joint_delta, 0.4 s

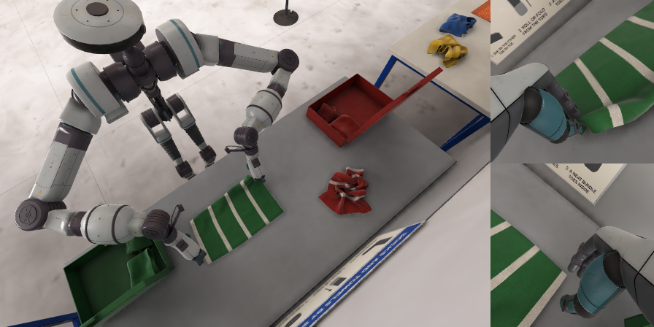R joints 80 58 -71 114 47 -65 51, 693 -232 932, -4 0 -100, 99 15 -4, 45, tips 21 25 153, 30 90 154, 6 90 154. L joints 67 60 -69 130 32 -73 63, 571 185 886, -3 2 -100, -99 13 3, 0, tips 22 -43 154, 30 -64 155, 6 -63 154. Torso joints 499. Base. Camera 942 -53 1988, -38 20 -90, 58 81 -7

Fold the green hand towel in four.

R501497497483461494556501t500500500m500500500 L460513489518436523531500t504466486i498524489m500510495 B500500500
